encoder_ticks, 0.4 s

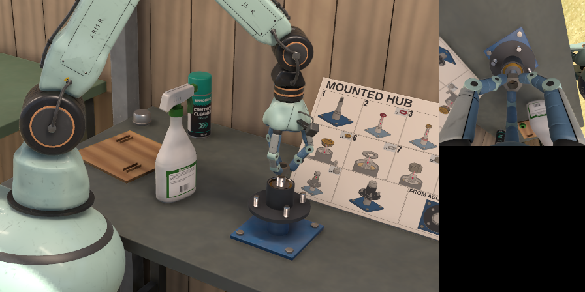R joints 47 18 111 7 47 -173, 295 -327 169, -1 0 -100, -51 86 0, 24, tips 0 -18 146, 18 11 146, -18 10 146. Torso joints 279. Base. Camera -923 -937 856, 76 48 -43, 54 -84 2
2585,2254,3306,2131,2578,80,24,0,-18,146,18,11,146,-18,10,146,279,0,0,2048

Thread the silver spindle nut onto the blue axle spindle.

2583,2263,3312,2132,2562,80,9,0,-4,140,-1,-1,135,1,-1,135,279,0,0,2048
